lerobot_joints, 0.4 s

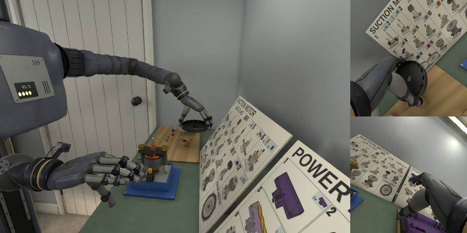R joints -30 12 -23 138 -50 -29 52, 414 -124 126, 76 11 -64, 65 -3 76, 96, tips 15 -12 123, 21 106 124, 4 106 125, -13 107 122, -28 104 102. L joints 84 68 -97 107 64 -46 34, 554 304 119, 1 0 -100, -96 27 -1, 96, tips 14 18 120, 22 -113 120, 4 -113 122, -13 -109 120, -28 -104 103. Torso joints 749. Base. Camera 561 -421 372, -12 95 -28, 99 12 -1
{"right_j1.pos": -29.5, "right_j2.pos": 12.4, "right_j3.pos": -22.9, "right_j4.pos": 138.5, "right_j5.pos": -50.2, "right_j6.pos": -29.1, "right_j7.pos": 51.9, "right_grip.pos": 100, "right_thumb_x.pos": 15.0, "right_thumb_y.pos": -12.1, "right_thumb_z.pos": 123.1, "right_index_x.pos": 21.1, "right_index_y.pos": 105.7, "right_index_z.pos": 124.2, "right_middle_x.pos": 4.0, "right_middle_y.pos": 106.4, "right_middle_z.pos": 125.3, "right_ring_x.pos": -12.5, "right_ring_y.pos": 106.7, "right_ring_z.pos": 121.6, "right_little_x.pos": -28.2, "right_little_y.pos": 104.4, "right_little_z.pos": 102.2, "left_j1.pos": 84.4, "left_j2.pos": 68.4, "left_j3.pos": -97.3, "left_j4.pos": 107.3, "left_j5.pos": 63.9, "left_j6.pos": -45.5, "left_j7.pos": 33.8, "left_grip.pos": 100, "left_thumb_x.pos": 14.2, "left_thumb_y.pos": 17.7, "left_thumb_z.pos": 119.9, "left_index_x.pos": 21.6, "left_index_y.pos": -112.8, "left_index_z.pos": 120.3, "left_middle_x.pos": 4.1, "left_middle_y.pos": -112.5, "left_middle_z.pos": 122.4, "left_ring_x.pos": -12.7, "left_ring_y.pos": -109.3, "left_ring_z.pos": 120.4, "left_little_x.pos": -28.4, "left_little_y.pos": -103.8, "left_little_z.pos": 102.6, "t1.pos": 749.2, "forward.pos": 0.0, "left.pos": 0.0, "turn_left.pos": 0.0}

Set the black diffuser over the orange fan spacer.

{"right_j1.pos": -29.6, "right_j2.pos": 12.3, "right_j3.pos": -22.8, "right_j4.pos": 138.3, "right_j5.pos": -50.3, "right_j6.pos": -28.9, "right_j7.pos": 52.0, "right_grip.pos": 100, "right_thumb_x.pos": 14.9, "right_thumb_y.pos": -12.0, "right_thumb_z.pos": 123.1, "right_index_x.pos": 21.1, "right_index_y.pos": 105.6, "right_index_z.pos": 124.3, "right_middle_x.pos": 3.9, "right_middle_y.pos": 106.3, "right_middle_z.pos": 125.3, "right_ring_x.pos": -12.6, "right_ring_y.pos": 106.7, "right_ring_z.pos": 121.6, "right_little_x.pos": -28.2, "right_little_y.pos": 104.3, "right_little_z.pos": 102.2, "left_j1.pos": 88.2, "left_j2.pos": 66.6, "left_j3.pos": -97.4, "left_j4.pos": 117.1, "left_j5.pos": 72.3, "left_j6.pos": -46.6, "left_j7.pos": 21.3, "left_grip.pos": 100, "left_thumb_x.pos": 11.5, "left_thumb_y.pos": 9.0, "left_thumb_z.pos": 121.8, "left_index_x.pos": 20.8, "left_index_y.pos": -102.8, "left_index_z.pos": 123.4, "left_middle_x.pos": 4.2, "left_middle_y.pos": -104.0, "left_middle_z.pos": 124.4, "left_ring_x.pos": -12.2, "left_ring_y.pos": -106.6, "left_ring_z.pos": 121.3, "left_little_x.pos": -28.4, "left_little_y.pos": -103.9, "left_little_z.pos": 102.8, "t1.pos": 750.2, "forward.pos": -0.1, "left.pos": 0.0, "turn_left.pos": 0.0}
